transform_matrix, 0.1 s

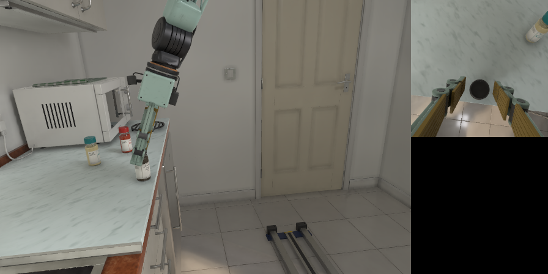R 816 -432 88, 37 0 -93, 0 -100 0, 64. Camera 664 292 346, -6 -95 -30, -99 8 -6
matrix: 0.928 0.000 0.373 0.816 -0.001 -1.000 0.002 -0.432 0.373 -0.002 -0.928 0.088; gripper: 0.064

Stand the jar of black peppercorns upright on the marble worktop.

matrix: 0.928 0.000 0.372 0.816 -0.001 -1.000 0.002 -0.432 0.372 -0.003 -0.928 0.086
